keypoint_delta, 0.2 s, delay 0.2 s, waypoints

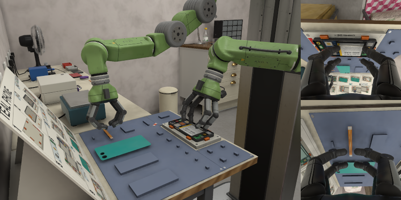R -152 325 678, 11 98 -18, 87 0 50, 14, tips 18 -15 130, 18 15 130, -18 15 131, -18 -15 131. L 136 316 686, -40 89 -22, 49 0 -87, 54, tips 18 35 146, 18 -34 147, -18 -34 146, -18 35 146. Base. Camera 359, -1 32 95, 100 4 0

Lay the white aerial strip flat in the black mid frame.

R501499499503500504495501500t500501500i500500500m500500500r500500500 L490496495518508506514508514t500500501i500500500m500500500r500500501 B500500500
